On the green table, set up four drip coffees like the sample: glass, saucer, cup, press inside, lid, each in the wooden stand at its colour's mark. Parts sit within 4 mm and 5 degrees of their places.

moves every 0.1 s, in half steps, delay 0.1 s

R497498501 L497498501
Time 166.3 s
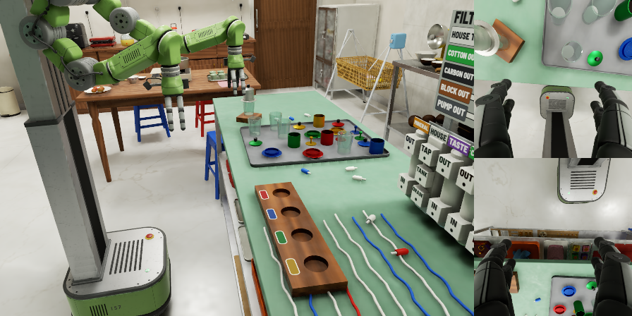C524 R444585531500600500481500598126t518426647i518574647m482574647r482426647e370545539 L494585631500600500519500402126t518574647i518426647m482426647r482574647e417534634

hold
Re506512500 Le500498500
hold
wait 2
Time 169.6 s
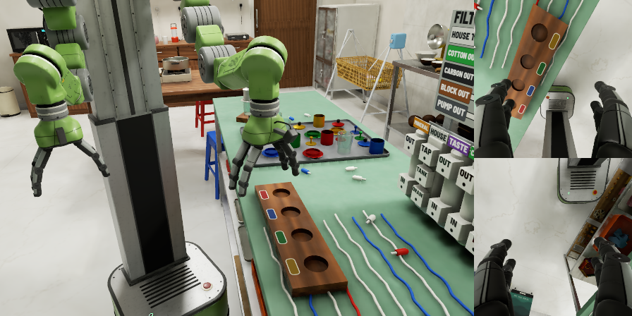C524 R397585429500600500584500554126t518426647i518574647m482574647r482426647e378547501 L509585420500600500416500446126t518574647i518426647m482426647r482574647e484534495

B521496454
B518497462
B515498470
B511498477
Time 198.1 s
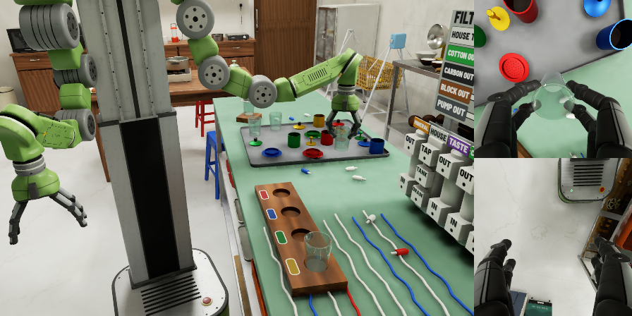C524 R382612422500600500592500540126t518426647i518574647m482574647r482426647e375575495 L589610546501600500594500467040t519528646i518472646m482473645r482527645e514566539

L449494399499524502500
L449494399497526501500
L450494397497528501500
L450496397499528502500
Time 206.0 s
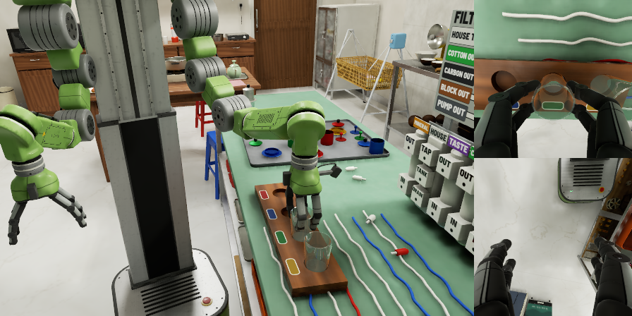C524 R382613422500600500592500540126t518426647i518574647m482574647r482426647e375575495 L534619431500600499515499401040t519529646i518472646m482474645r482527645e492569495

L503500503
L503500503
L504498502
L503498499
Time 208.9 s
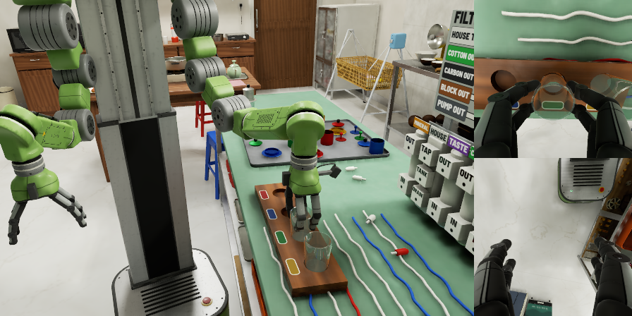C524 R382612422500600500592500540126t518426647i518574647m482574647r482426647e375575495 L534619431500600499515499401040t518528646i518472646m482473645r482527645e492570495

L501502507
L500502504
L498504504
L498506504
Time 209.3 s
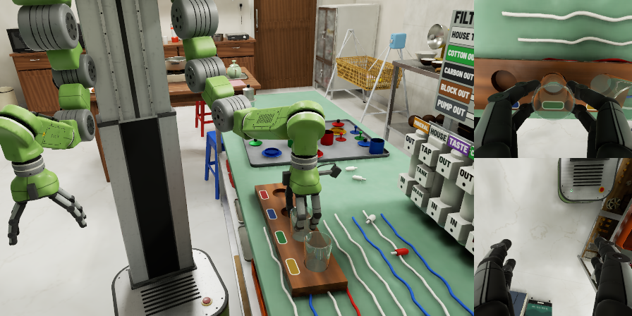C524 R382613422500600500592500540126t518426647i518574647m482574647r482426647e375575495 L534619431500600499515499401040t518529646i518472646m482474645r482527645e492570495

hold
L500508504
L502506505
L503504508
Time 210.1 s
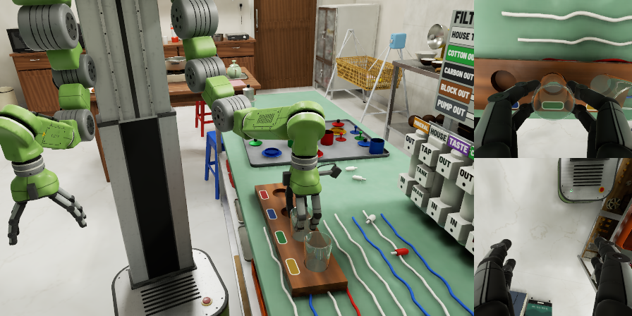C524 R382613422500600500592500540126t518426647i518574647m482574647r482426647e375575495 L534619431500600499515499401040t518528646i518472646m482473645r482527645e492569495

hold
L502502505
L506502507
L506502507
L507500505
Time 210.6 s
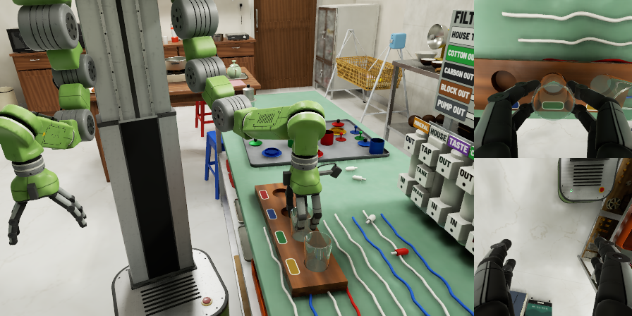C524 R382613422500600500592500540126t518426647i518574647m482574647r482426647e375575495 L534619431500600499515499401040t518528646i518472646m482473645r482527645e492569495

L503500503
L501502503
L498504504
hold
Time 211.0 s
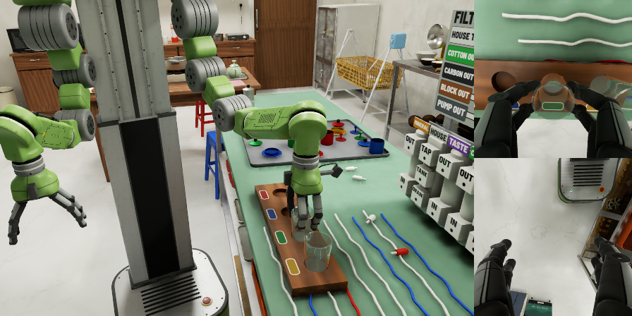C524 R382612422500600500592500540126t518426647i518574647m482574647r482426647e375575495 L535619431500600499515499401040t518528646i518472646m482473645r482527645e492569495

L501506503
hold
L504502502
L503502503
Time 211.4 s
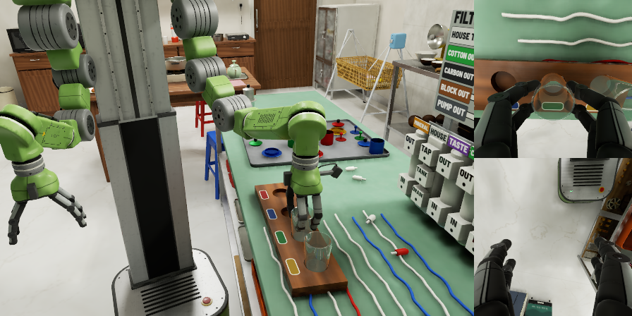C524 R382612422500600500592500540126t518426647i518574647m482574647r482426647e375575495 L534619431500600499515499401040t518528646i518472646m482473645r482527645e492569495

L501504503
hold
L501506503
hold
L502504501
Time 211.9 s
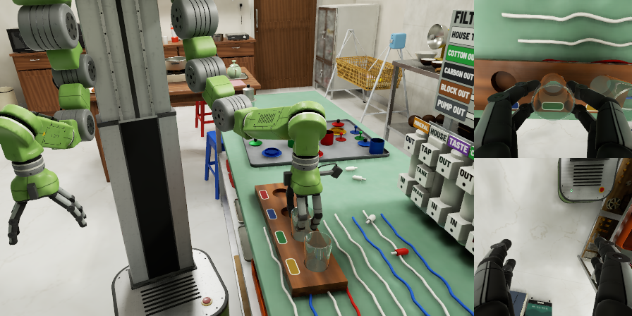C524 R382612422500600500592500540126t518426647i518574647m482574647r482426647e375575495 L534619431500600499515499401040t518528646i518472646m482473645r482527645e492569495

L503502499
L505502498
L505500498
L501498498
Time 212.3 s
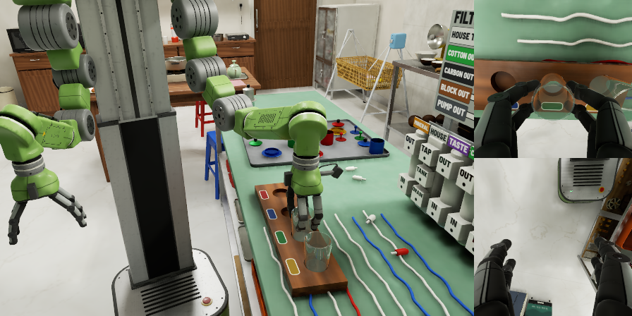C524 R382612422500600500592500540126t518426647i518574647m482574647r482426647e375575495 L535619430500600500515500401040t518528646i518472646m482473645r482526645e493569494

L497500501
L499502502
hold
L499504502
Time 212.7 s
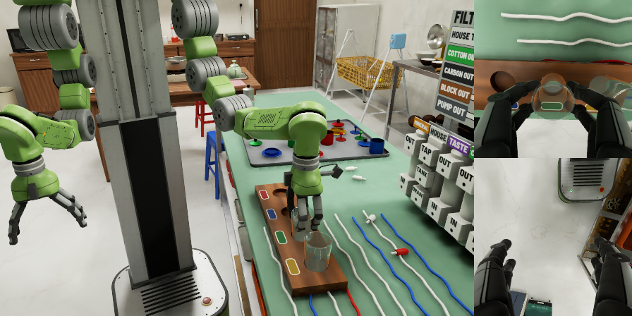C524 R382612422500600500592500540126t518426647i518574647m482574647r482426647e375575495 L535619430500600500515500401040t518528646i518472646m482473645r482526645e493569494

L499504502
L500502500
L499500497
hold
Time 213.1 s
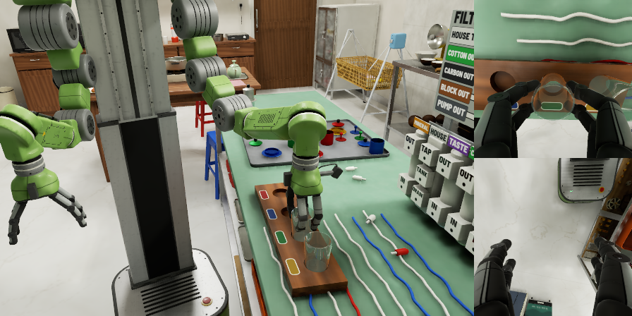C524 R382612422500600500592500540126t518426647i518574647m482574647r482426647e375575495 L535619430500600500515500401040t518528646i518472646m482473645r482526645e492569494

L496498500
L495498502
L496498500
L495496502
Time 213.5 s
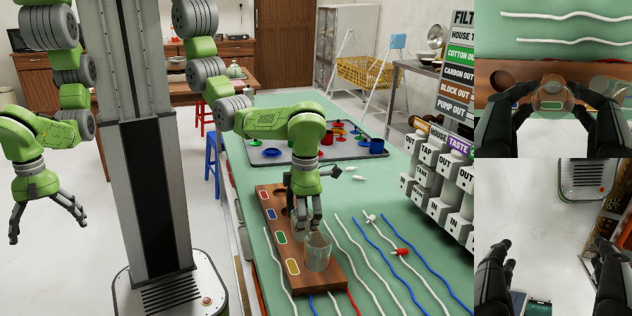C524 R382612422500600500592500540126t518426647i518574647m482574647r482426647e375575495 L534619430500600500515500401040t518528646i518472646m482473645r482526645e492569494

hold
L497500503
L497504503
L497506503
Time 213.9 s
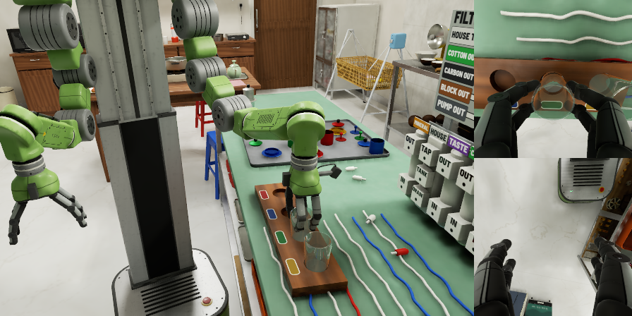C524 R382612422500600500592500540126t518426647i518574647m482574647r482426647e375575495 L534619430500600500515500401040t518528646i518472646m482473645r482526645e492569494

L497508503
hold
L497504503
L495502507
hold
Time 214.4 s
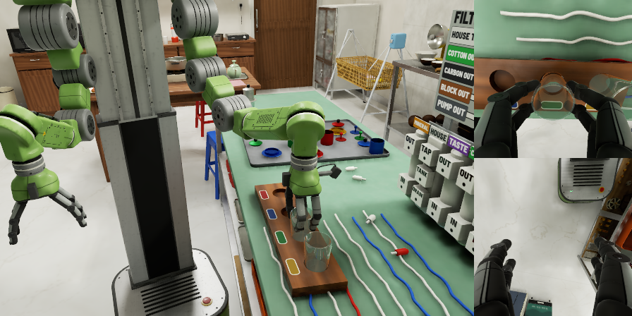C524 R382612422500600500592500540126t518426647i518574647m482574647r482426647e375575495 L534619430500600499515499401040t519528646i518472646m482473645r482526645e492569494

L493502506
L495500507
L498502506
L500504504
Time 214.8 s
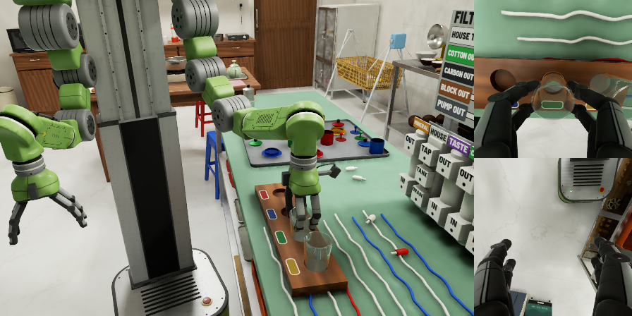C524 R382612422500600500592500540126t518426647i518574647m482574647r482426647e375575495 L534619430500600499515499401040t519528646i518472646m482473645r482527645e492570495

L498506504
L498506504
hold
L498504506
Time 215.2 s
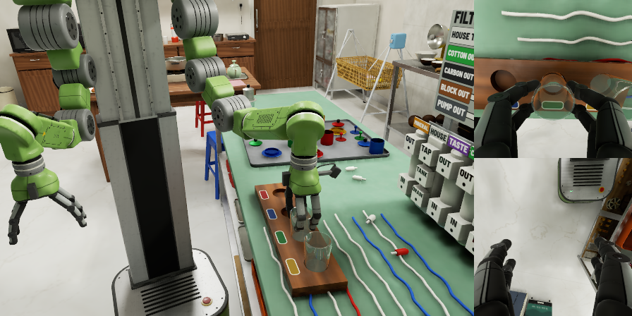C524 R382612422500600500592500540126t518426647i518574647m482574647r482426647e375575495 L534619431500600499515499401040t519528646i518472646m482473645r482526645e492569495

L497502507
L499502508
L498500510
L500500506
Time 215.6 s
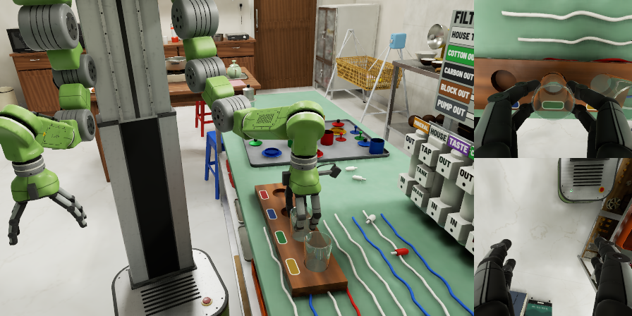C524 R382613422500600500592500540126t518426647i518574647m482574647r482426647e375575495 L534619431500600499515499401040t519528646i518472646m482473645r482527645e492570495

L501504503
hold
L498506504
hold
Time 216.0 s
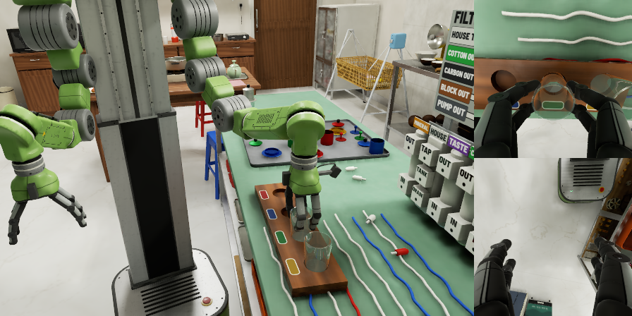C524 R382612422500600500592500540126t518426647i518574647m482574647r482426647e375575495 L534619431500600499515499401040t519529646i518472646m482474645r482527645e492570495

L500506504
L503504508
L504502510
L504502512
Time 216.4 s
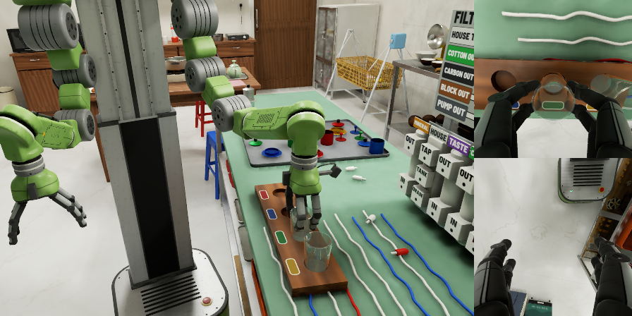C524 R382613422500600500592500540126t518426647i518574647m482574647r482426647e375575495 L534619431500600499515499401040t519529646i518472646m482474645r482527645e492569495

L503500508
L503502503
L502504501
L501506503
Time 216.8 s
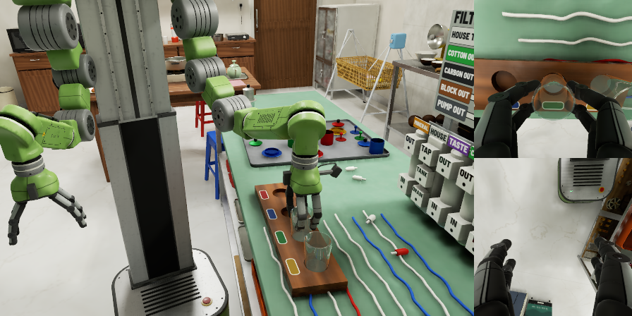C524 R382612422500600500592500540126t518426647i518574647m482574647r482426647e375575495 L534619431500600499515499401040t519529646i518472646m482474645r482527645e492570495

hold
L502506505
L504504506
L508502508
L507504509
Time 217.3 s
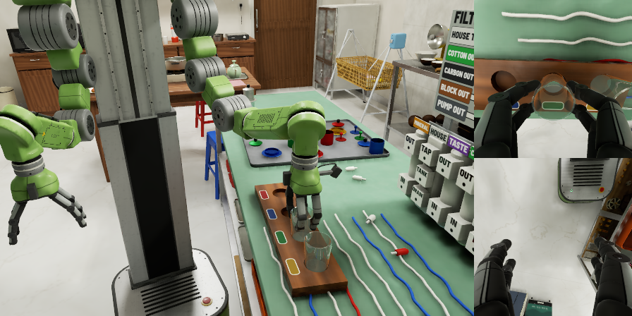C524 R382612422500600500592500540126t518426647i518574647m482574647r482426647e375575495 L534619431500600499515499401040t519529646i518472646m482474645r482527645e492569495

L508502508
L503502503
hold
L501504503
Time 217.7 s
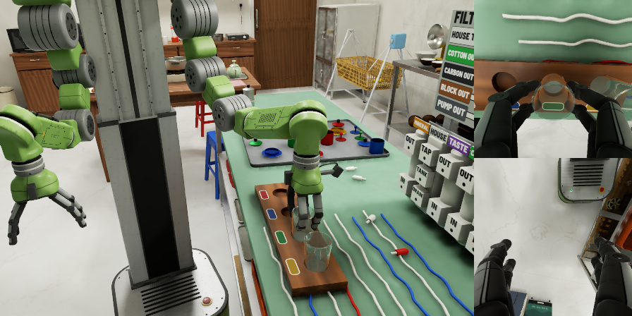C524 R382613422500600500592500540126t518426647i518574647m482574647r482426647e375575495 L535619431500600499515499401040t519529646i518472646m482474645r482527645e493569495

L500506504
hold
L505506504
L507502503
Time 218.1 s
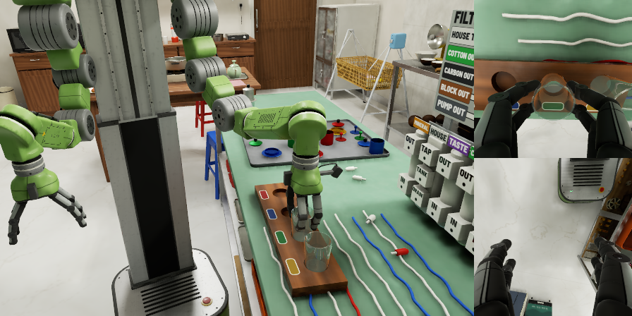C524 R382612422500600500592500540126t518426647i518574647m482574647r482426647e375575495 L535619431500600499515499401040t519529646i518472646m482474645r482527645e492569495

L508502506
L509502504
L506500502
L502502501
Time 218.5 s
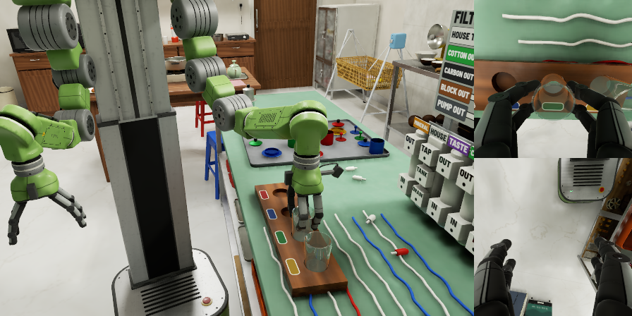C524 R382613422500600500592500540126t518426647i518574647m482574647r482426647e375575495 L535619431499600499515499401040t518529646i518472646m482474645r482527645e493569494

L502504501
hold
L503504503
L501506503t500487496i500516496m500515496r500484496
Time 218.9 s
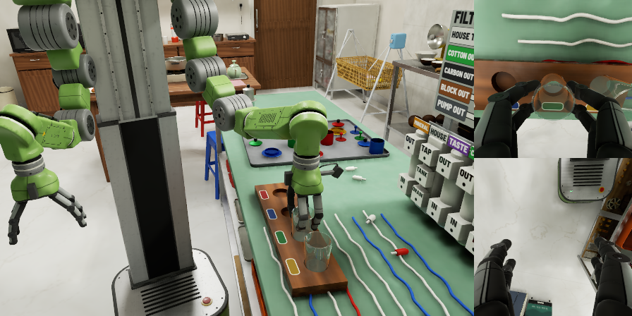C524 R382612422500600500592500540126t518426647i518574647m482574647r482426647e375575495 L535619431499600500515500401040t518529646i518472646m482474645r482527645e493569494

L504504500
L504502502
L503502503
hold
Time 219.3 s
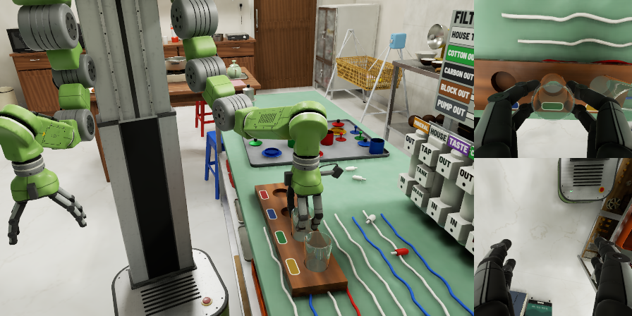C524 R382612422500600500592500540126t518426647i518574647m482574647r482426647e375575495 L535619431500600500515500401040t519528646i518472646m482473645r482526645e493569494

L501504503
hold
L503504503
L504502500
L502502501
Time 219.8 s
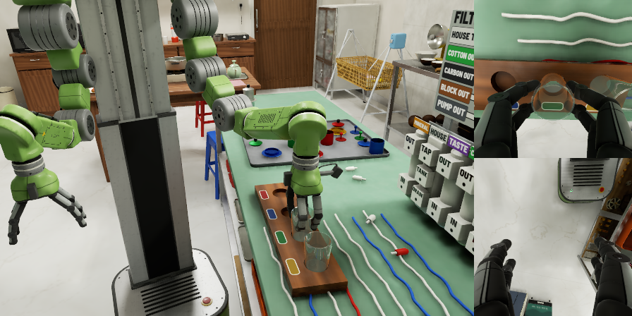C524 R382612422500600500592500540126t518426647i518574647m482574647r482426647e375575495 L535619431500600500515500401040t519528646i518472646m482473645r482526645e493569494

hold
L501504503
hold
L501506503
L502504501
L503502499
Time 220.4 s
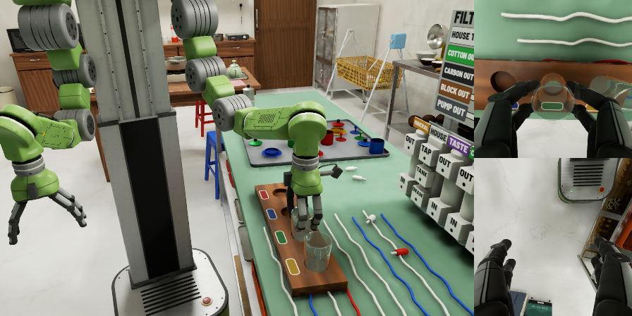C524 R382612422500600500592500540126t518426647i518574647m482574647r482426647e375575495 L534619431500600500515500401040t519528646i518472646m482473645r482526645e493569494

L502502501
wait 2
Lt500490498i500514497m500513497r500488498
Lt500496499i500506499m500505499r500495499
L501500503t500501500i500499500m500499500r500501500
L501498503t500501500i500499500m500499500
L501488503t500502500i500499500m500499500r500502500
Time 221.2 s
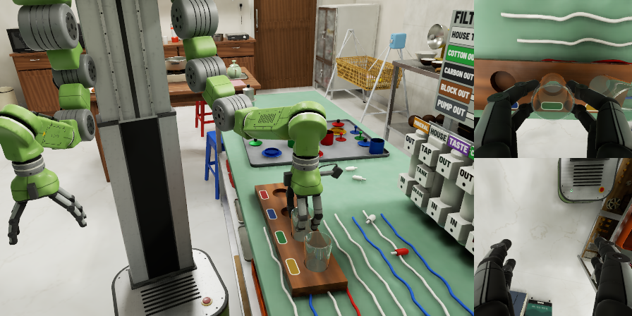C524 R382612422500600500592500540126t518426647i518574647m482574647r482426647e375575495 L534619430500600500515500401042t519529646i518470646m482472645r482527645e493569494

L501474503t500502500i500498500m500498500r500502500
L501448503t500505500i500495500m500495500r500506500
L503428508t500511500i500488500m500487500r500513500
L515434521500496500500t499514501i500486501m500483501r500518501
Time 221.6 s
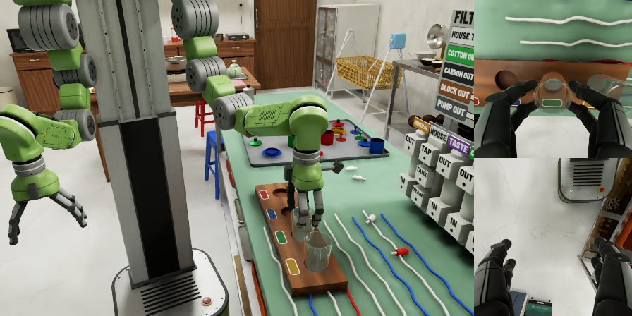C524 R382612422500600500592500540126t518426647i518574647m482574647r482426647e375575495 L535614430500600500515500401048t519532646i518468646m482469646r482531646e493567494

L528452536503492499500i500489500m500487501r500513501
L545474558503488499500m500494501r500506501
L559490577501484498500m500499500r500501500
L562500591501482498500
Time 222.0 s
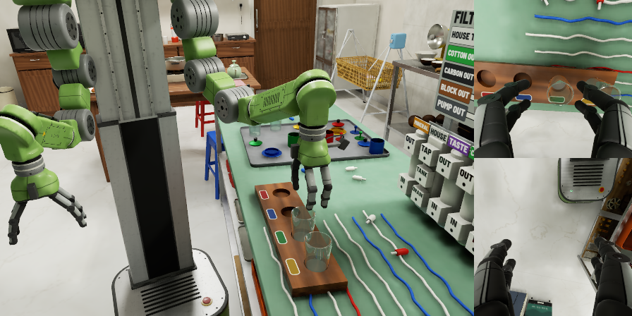C524 R382612422500600500592500540126t518426647i518574647m482574647r482426647e375575495 L539604436501600500518500402074t518545647i518455647m482454647r482546647e495563496

L560502595502480496500
L552502598503480497500
L547502600503480497500
L539502603503480497500
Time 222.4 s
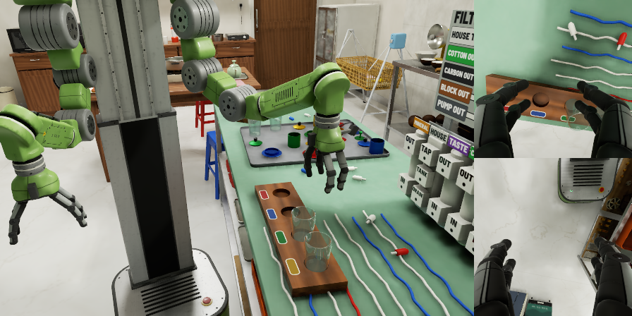C524 R382612422500600500592500540126t518426647i518574647m482574647r482426647e375575495 L552604454502600500532499405076t518546647i518454646m482454647r482546647e497565506

L534502605503480497500
L527502607502480496500
L522502609502480496500e483504545
Re500500500 L513504609503480497500e478502543
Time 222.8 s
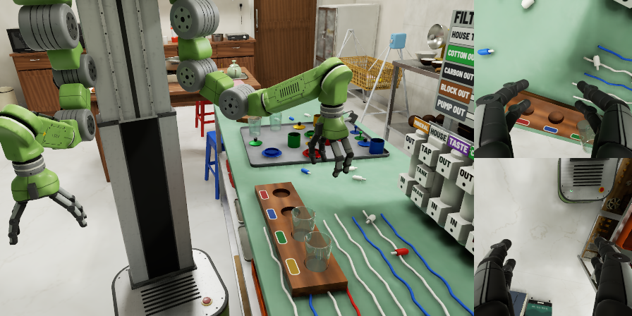C524 R382612422500600500592500540126t518426647i518574647m482574647r482426647e375575495 L560604475504600502545500411076t518546647i518454646m482454647r482546647e496567515

L506502611506480496500
L497504611506480496500
L489502610503478497500
L481504609503478497500
